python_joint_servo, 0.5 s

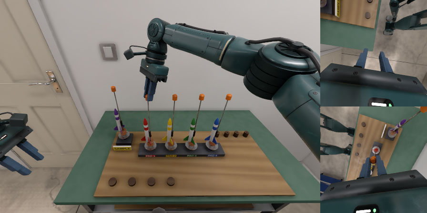R joints 106 2 -94 51 119 -93 111, 526 38 337, -13 21 -97, 86 50 -1, 17. L joints 126 93 -120 120 106 -90 115, 326 363 233, -2 -27 -96, -100 6 0, 34. Torso joints 411. Base. Head 0 35. Camera 115 -1 576, 82 -1 -57, -1 -100 0
right.servo_j([1.855, 0.028, -1.637, 0.882, 2.071, -1.631, 1.932])
right.gripper.move(0.017)
left.servo_j([2.206, 1.620, -2.097, 2.089, 1.853, -1.566, 2.007])
left.gripper.move(0.034)
torso.move(0.411)
base.move(0.000, 0.000, 0.000)
head.move(-0.008, 0.611)

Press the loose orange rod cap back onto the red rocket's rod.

right.servo_j([1.865, 0.002, -1.647, 0.862, 2.055, -1.657, 1.937])
right.gripper.move(0.033)
left.servo_j([2.208, 1.619, -2.095, 2.088, 1.855, -1.569, 2.009])
